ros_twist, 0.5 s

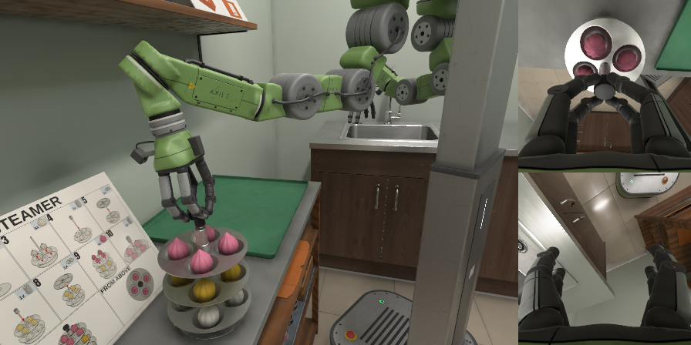R 410 -342 212, 0 0 -100, 0 100 0, 126, tips 18 -74 147, 18 74 147, -18 74 147, -18 -74 147. L 124 738 235, -18 -10 -98, 50 -86 0, 7, tips 20 10 146, 18 -13 145, -18 -9 145, -18 9 145. Base. Camera -342 1002 490, 70 -63 -33, -68 -73 -5

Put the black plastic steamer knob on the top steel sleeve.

right_twist: {linear: {x: 0.000, y: 0.000, z: 0.000}, angular: {x: 0.00, y: 0.00, z: 0.00}}
right_gripper: {position: 0.126}
right_thumb: {thumb_x: 0.000, thumb_y: 0.000, thumb_z: 0.000}
right_index: {index_x: 0.000, index_y: 0.000, index_z: 0.000}
right_middle: {middle_x: 0.000, middle_y: 0.000, middle_z: 0.000}
right_ring: {ring_x: 0.000, ring_y: 0.000, ring_z: 0.000}
left_twist: {linear: {x: 0.000, y: 0.000, z: 0.000}, angular: {x: 0.00, y: 0.00, z: 0.00}}
left_gripper: {position: 0.033}
left_thumb: {thumb_x: -0.001, thumb_y: 0.041, thumb_z: 0.008}
left_index: {index_x: 0.000, index_y: -0.042, index_z: 0.011}
left_middle: {middle_x: 0.000, middle_y: -0.048, middle_z: 0.010}
left_ring: {ring_x: 0.000, ring_y: 0.051, ring_z: 0.010}
cmd_vel: {linear: {x: 0.000, y: 0.000}, angular: {z: 0.000}}
